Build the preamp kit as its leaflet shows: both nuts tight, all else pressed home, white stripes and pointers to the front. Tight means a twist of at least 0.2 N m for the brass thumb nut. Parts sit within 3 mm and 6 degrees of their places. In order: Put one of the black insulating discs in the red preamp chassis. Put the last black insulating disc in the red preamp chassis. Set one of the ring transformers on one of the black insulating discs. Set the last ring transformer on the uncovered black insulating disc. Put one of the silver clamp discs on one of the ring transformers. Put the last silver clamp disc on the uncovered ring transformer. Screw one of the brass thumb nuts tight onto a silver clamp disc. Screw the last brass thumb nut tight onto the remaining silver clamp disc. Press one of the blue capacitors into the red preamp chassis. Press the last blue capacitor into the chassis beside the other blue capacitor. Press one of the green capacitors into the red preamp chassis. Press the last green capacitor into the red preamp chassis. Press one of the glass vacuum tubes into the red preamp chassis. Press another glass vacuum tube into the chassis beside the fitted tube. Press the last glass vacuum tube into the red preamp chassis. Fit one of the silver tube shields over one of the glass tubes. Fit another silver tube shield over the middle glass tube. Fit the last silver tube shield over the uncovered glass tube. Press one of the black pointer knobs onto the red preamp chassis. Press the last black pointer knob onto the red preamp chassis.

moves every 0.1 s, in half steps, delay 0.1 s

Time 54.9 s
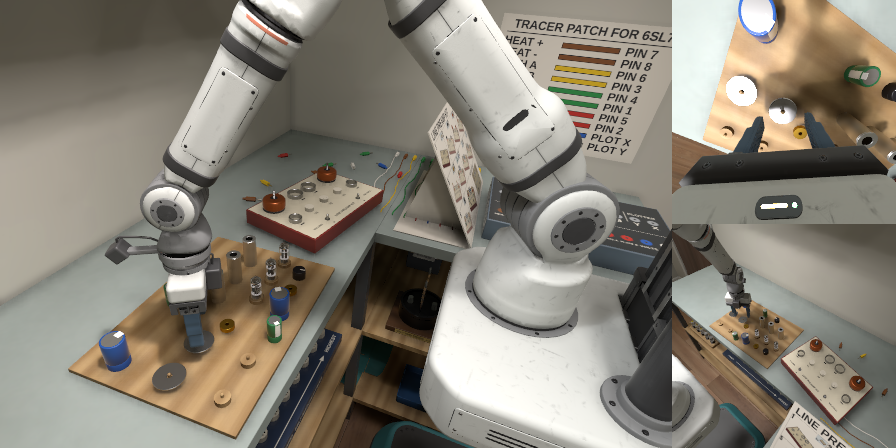C532 R452622366500600500477500597058e509489367

hold
hold
R497516500
R496530499
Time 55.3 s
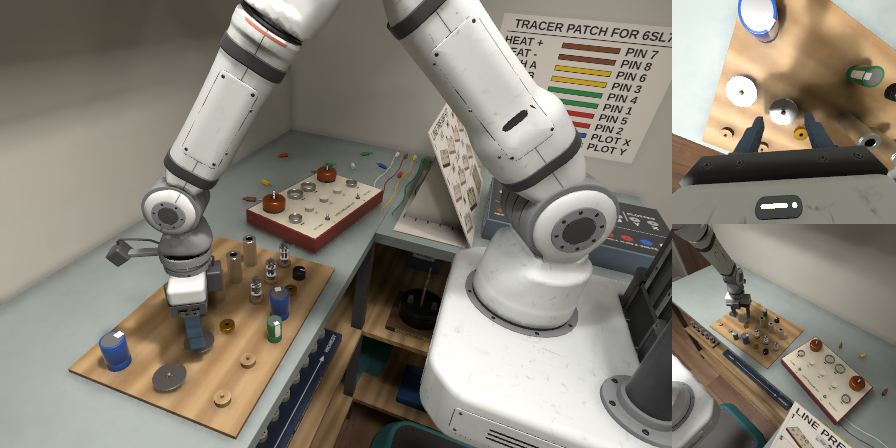C532 R452623366499600500477500597058e508489367

R497532497
R499524499
hold
R501502501
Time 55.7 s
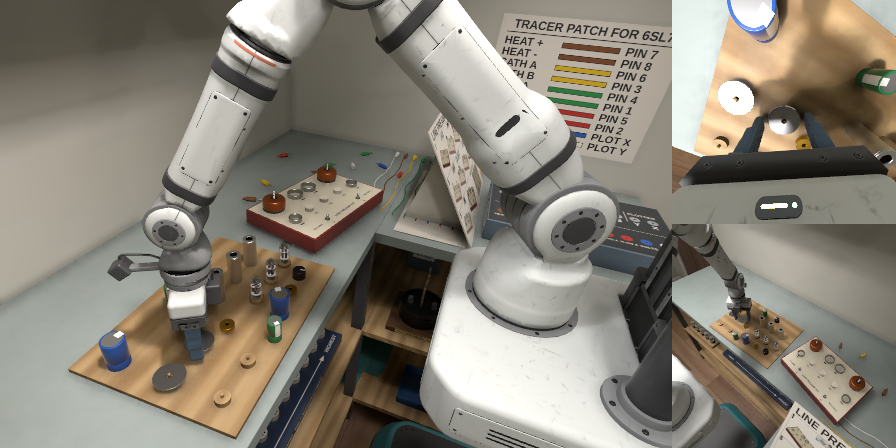C532 R452629366500600500477500597058e505493366

R501500501500500500482
hold
hold
hold
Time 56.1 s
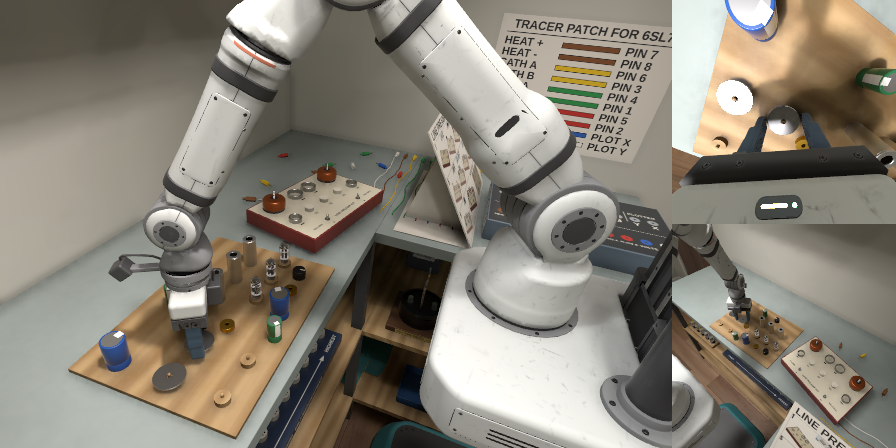C532 R452629366500600500477500597048e504494367

hold
hold
hold
R500500500500500500490
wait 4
R500474503
R503448511
R513430536
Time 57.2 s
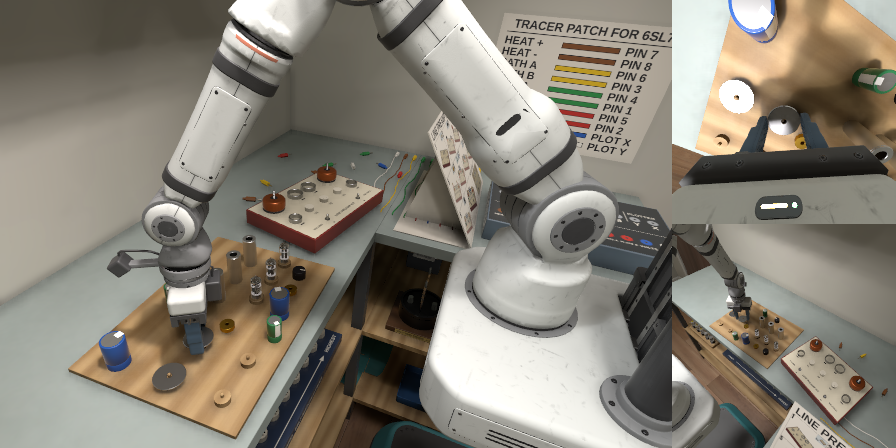C532 R452626366500600500477500597047e506492367

R523430561
R527440581
R530452592
R530464598
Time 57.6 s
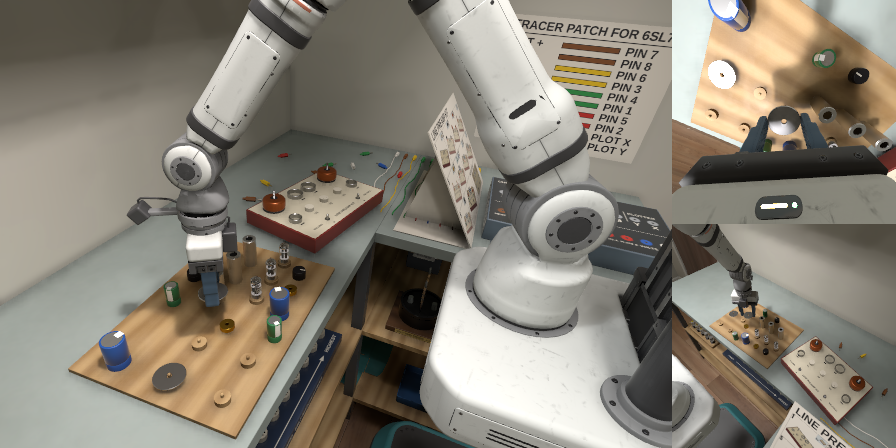C532 R457612380499600500477500597047e516483373

R533470600
R533476600
R533480600
R535484602
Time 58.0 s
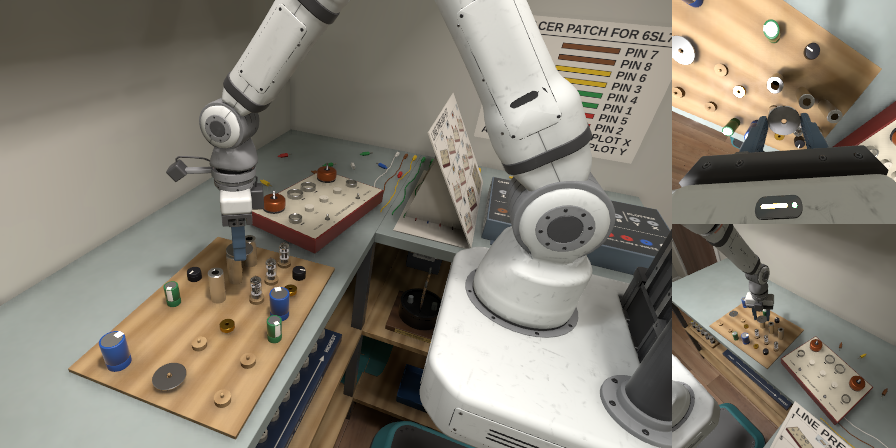C532 R464606402499600500477500597047e524478383

R534484603
R534486603
R534490603
R534492603
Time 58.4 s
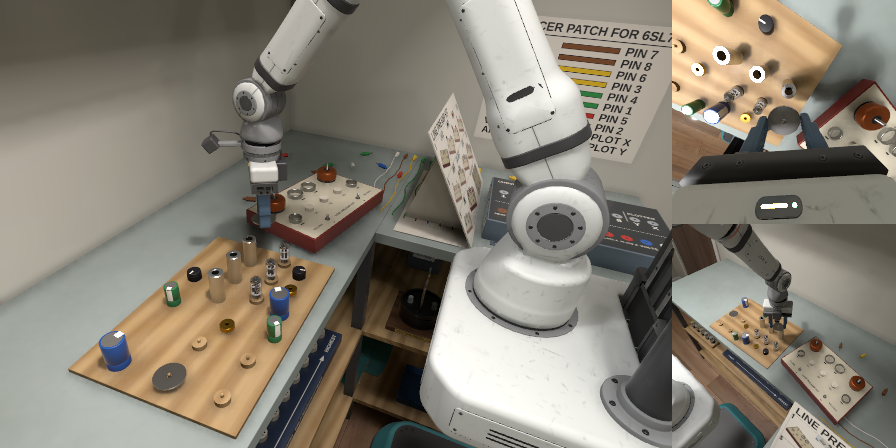C532 R472602425499600500477500597047e529477393

R534494603
R532496605
R535496604
R535498604
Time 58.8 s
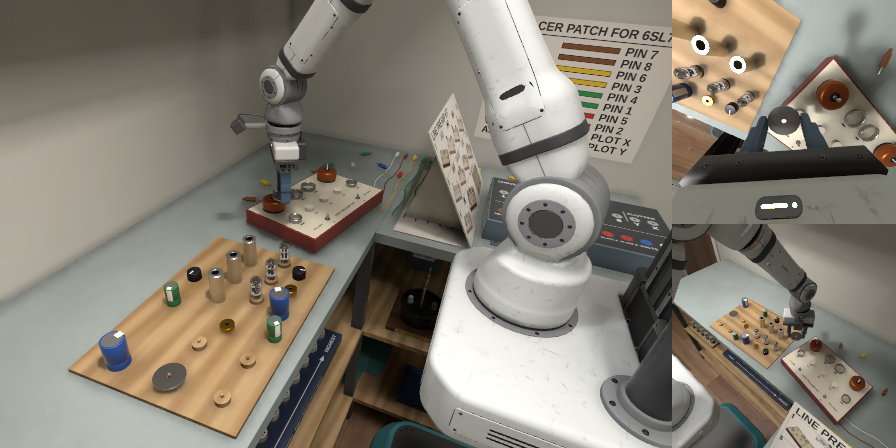C532 R479601447500600500477500597047e532479404

R534498603
R532500605
R534502603
R534504603
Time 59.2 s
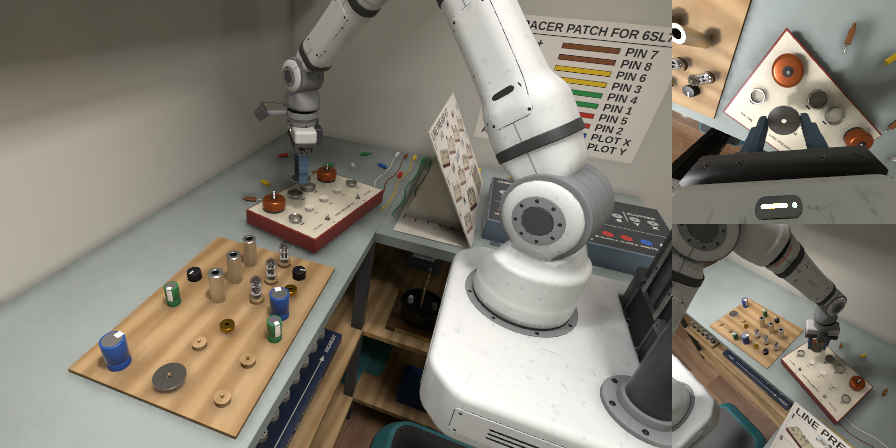C532 R487601470500600500477500597047e535483415

R534504603
R534506603
R534508603
R534510603500500500500
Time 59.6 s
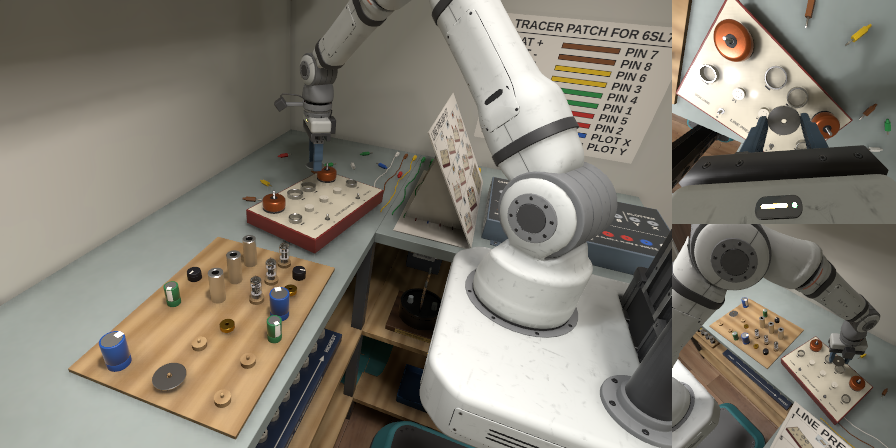C532 R495602492500600500477500597047e537490427

R532514596
R525518574
R517518550
R507510525
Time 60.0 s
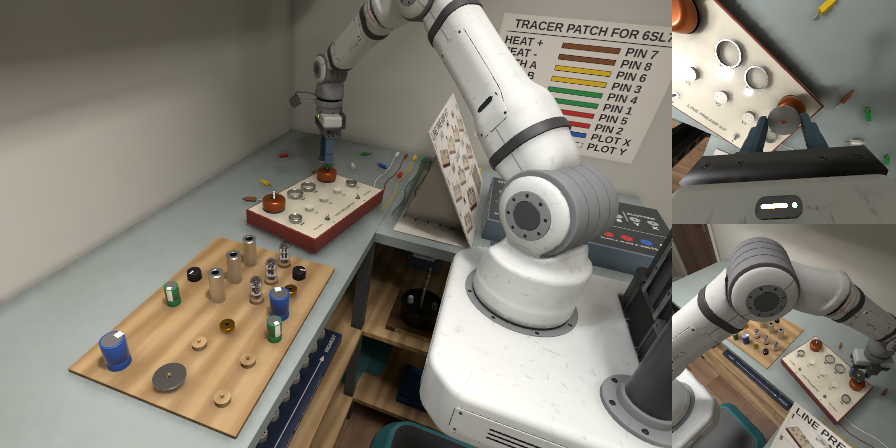C532 R501606511500600499477501597047e539500439

hold
hold
R500500497
hold
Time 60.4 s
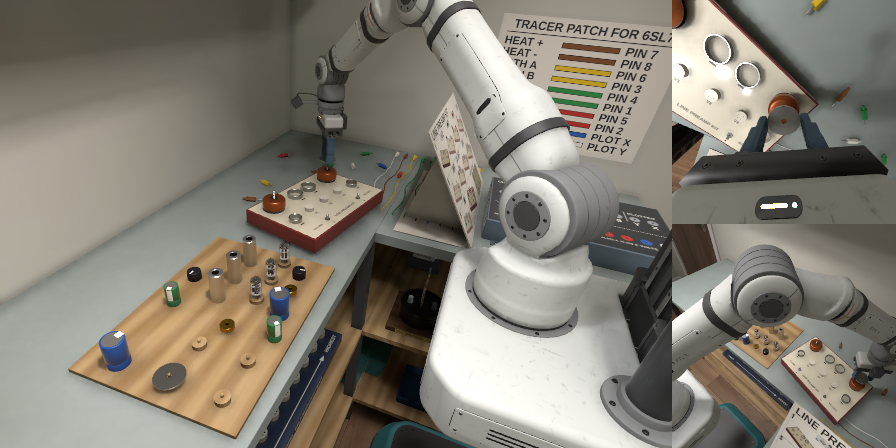C532 R502607513500600500477500597047e540503441

hold
R500506500
R500516500
R500518500
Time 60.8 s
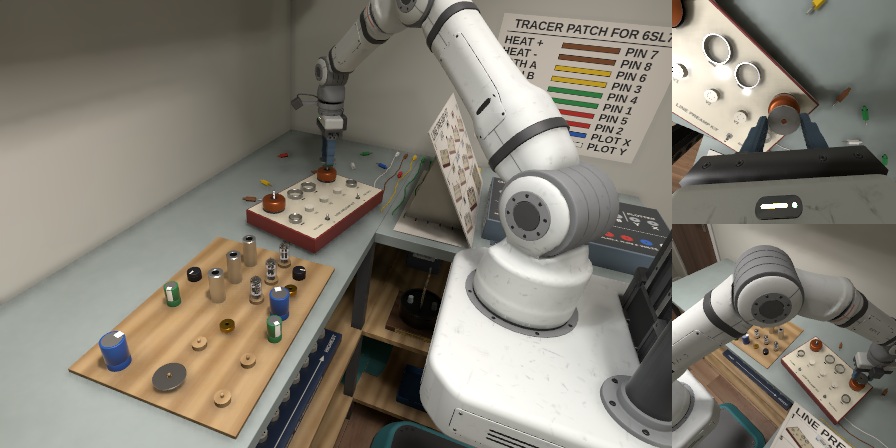C532 R502608513500600500477500597047e539503441

R500514500
R501506499
hold
hold
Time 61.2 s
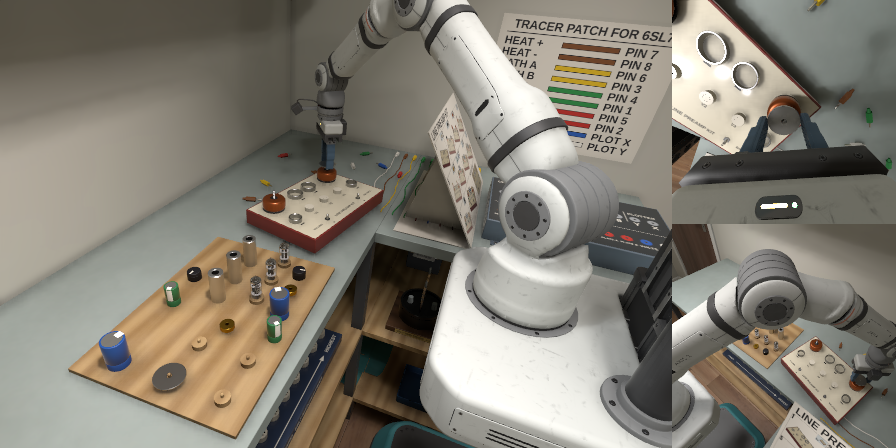C532 R502610513500600500477500597047e539504442

hold
R500510500
R500520500
R500520500
R500514500
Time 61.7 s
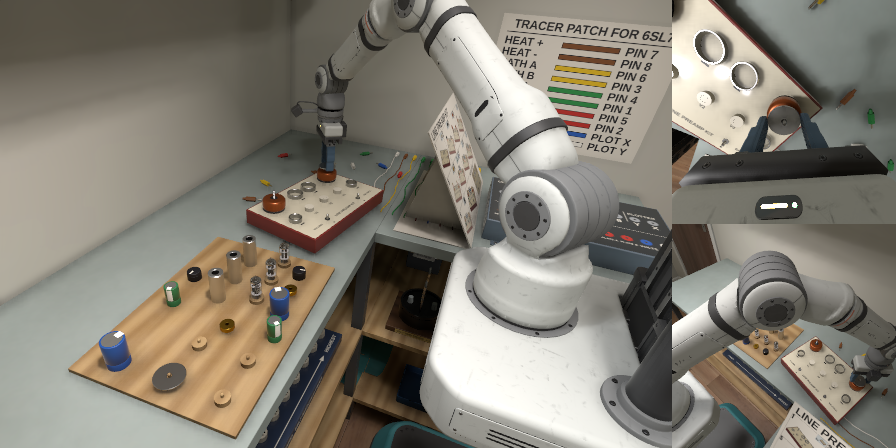C532 R502613513500600500477500597047e539505442

hold
hold
R500502500500500500511
hold
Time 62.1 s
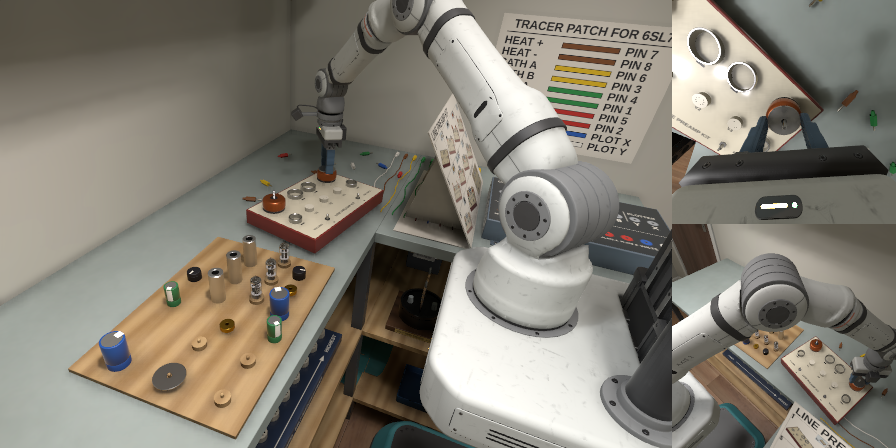C532 R502614513500600500477500597047e538506443

hold
hold
hold
hold
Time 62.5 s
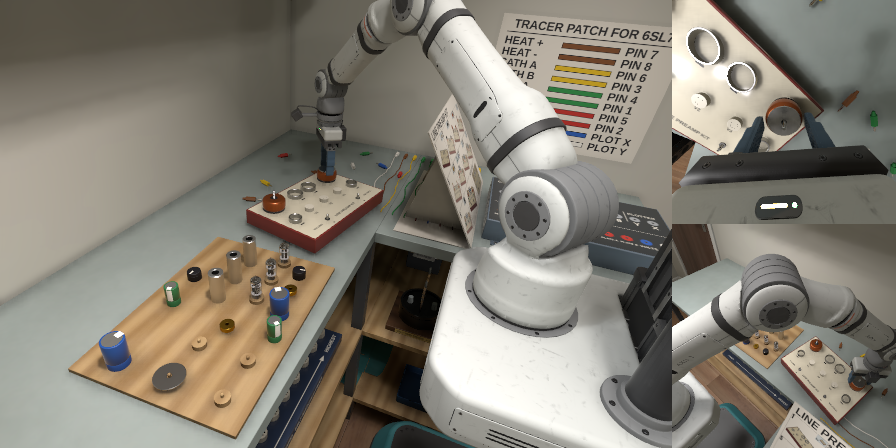C532 R502615513500600500477500597058e538506443

R500480500
R500462497
R498460487
R492470474
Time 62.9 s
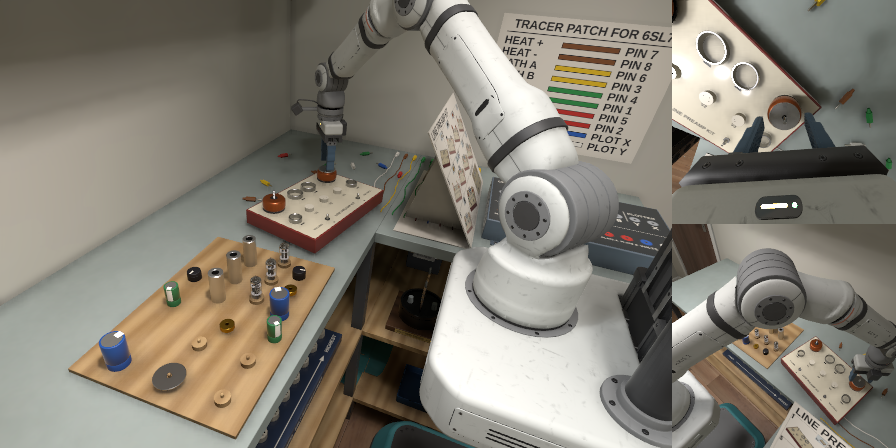C532 R502609512500600500477500597058e539504442

R481480443
R472484415
R466488397
R465492396
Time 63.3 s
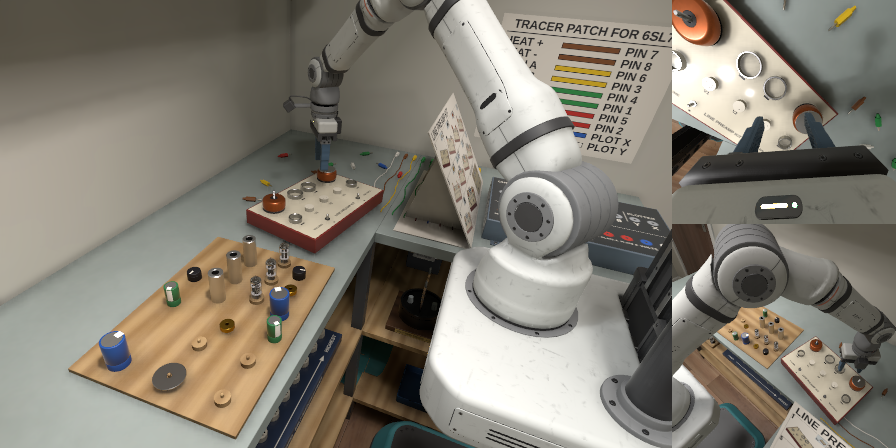C532 R497605498500600501477499597058e538496434

R466496397
R465498396
R466498394
R466498394499498499500
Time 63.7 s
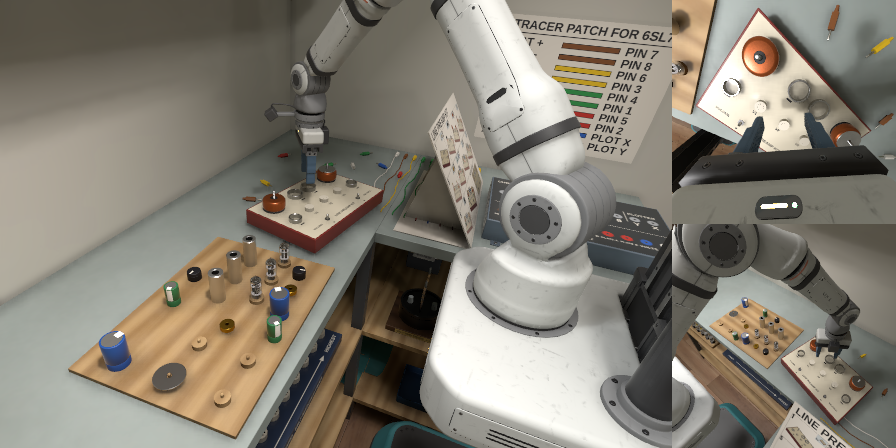C532 R489605475500600501477499597058e535487422

R466500397
R465502396
R465502396
R466502394
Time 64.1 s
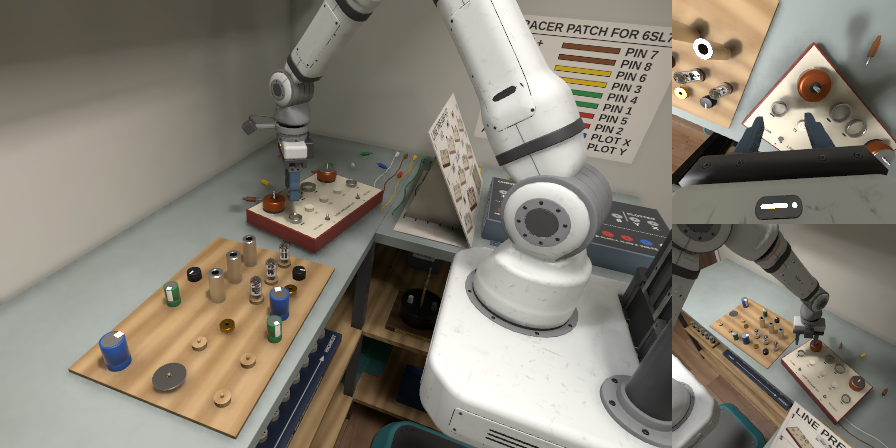C532 R481605452500600500476500597058e532482410

R468504395
R466506397
R465504396
R465504396
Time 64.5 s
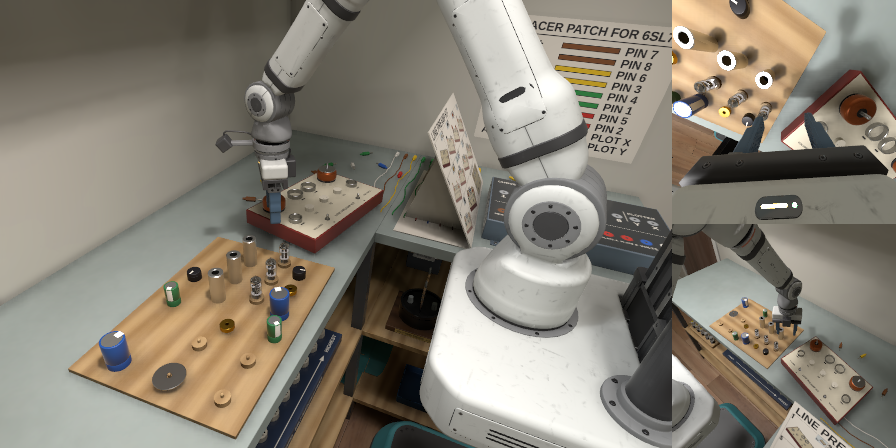C532 R473606430500600501476500597058e528479399

R466506397499498501500
R466508397
R465510396
R465512396
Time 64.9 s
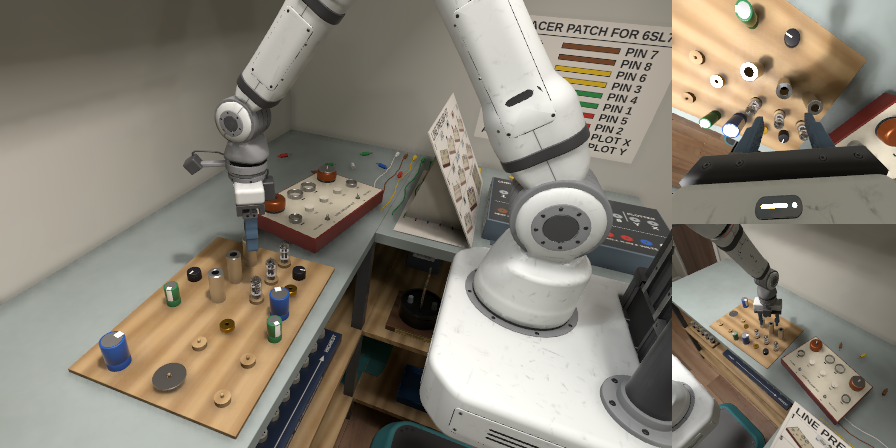C532 R465607407500600500475500597058e524479388

R466512397
R466512397
R464512397
R464516397
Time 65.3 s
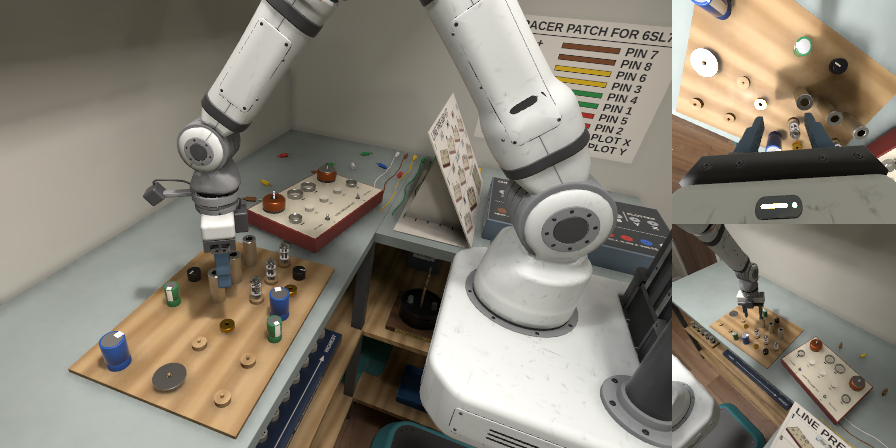C532 R458610384500600500475500597058e519481377

R465520398
R468522398500498500500
R467528400
R468534407
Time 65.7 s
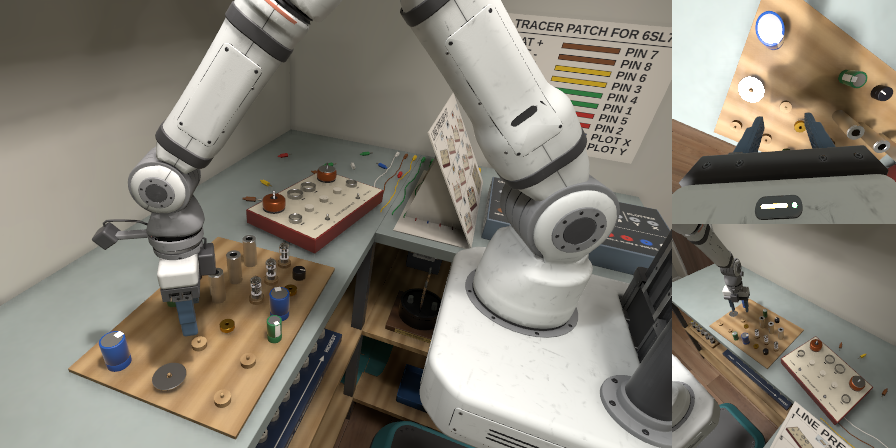C532 R450615362500600501475499597058e513486366

R477538433
R487536461
R495522485
R498506496
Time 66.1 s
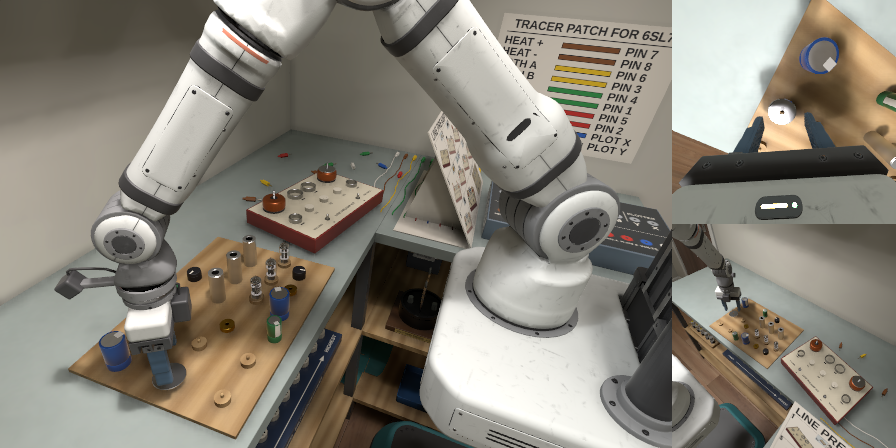C532 R446622349500600501475499597058e506493358

hold
hold
R500516500
R500530500
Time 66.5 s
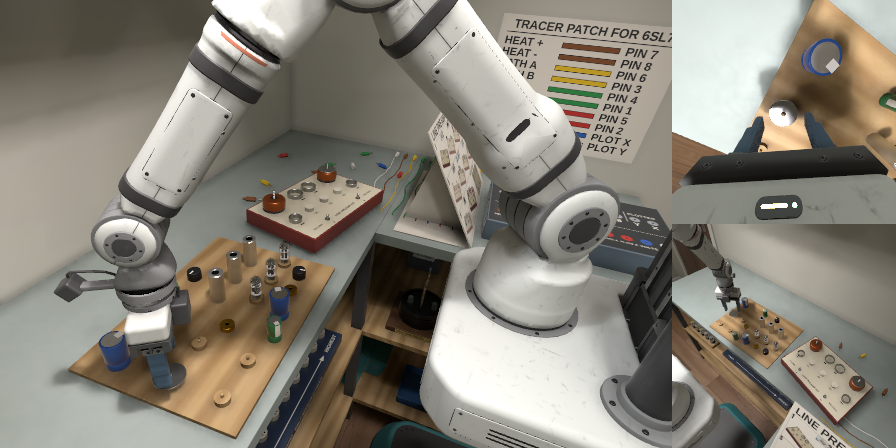C532 R446623349500600500474500597058e506493357

R500530500
R500522500
hold
R500504500
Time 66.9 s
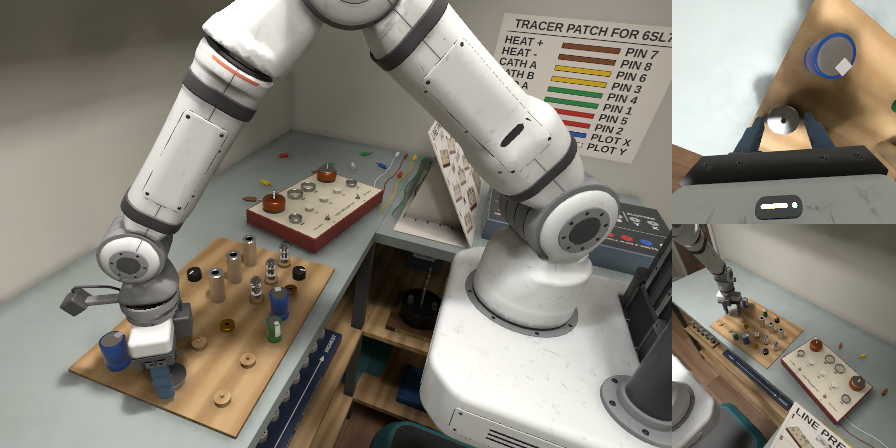C532 R446629349500600500475500597058e503497357

hold
R500500500500500500482
hold
hold
hold
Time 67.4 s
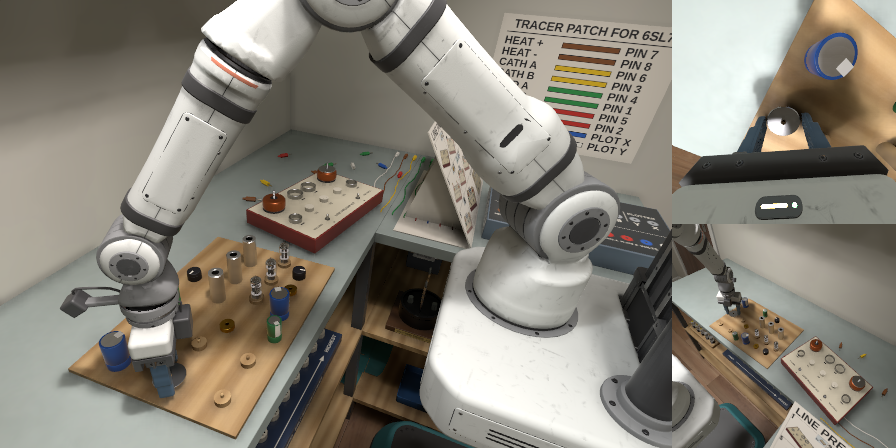C532 R445629349500600500475500597048e502497357

hold
hold
R503498500500500500490
hold
hold
R500500500
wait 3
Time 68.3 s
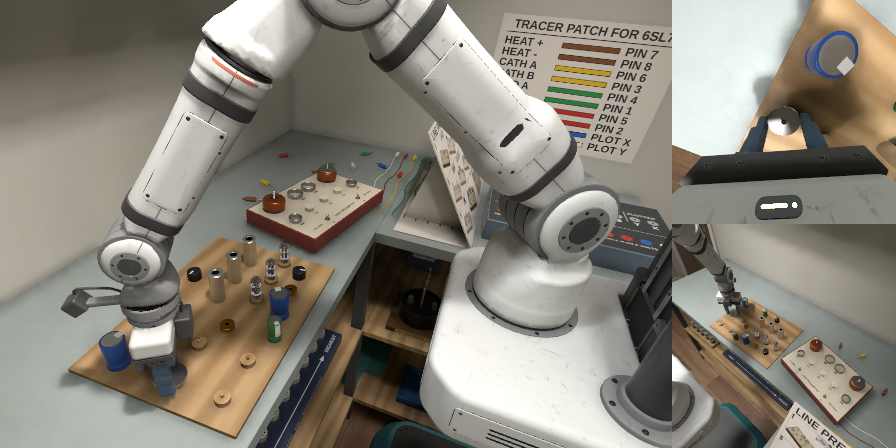C532 R446629349500600500475500597047e502497357

R500474503
R502448513
R508432539
R513432566
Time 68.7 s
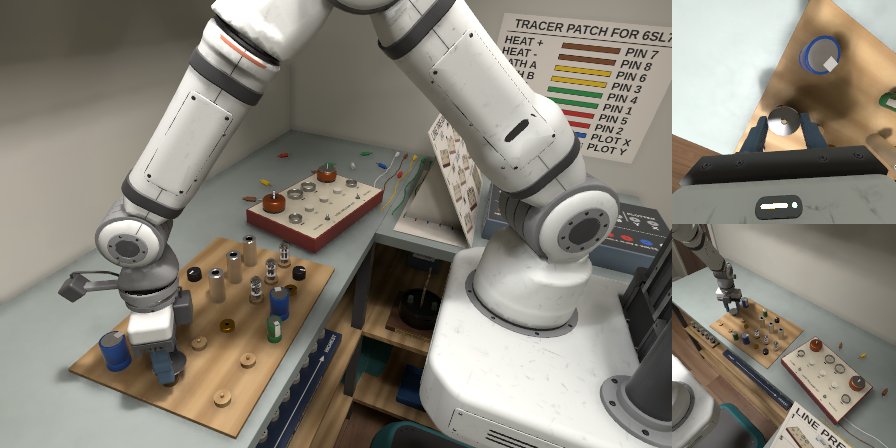C532 R446622351500600500475500597047e505494358

R519442587
R521454597
R521466602
R519472604
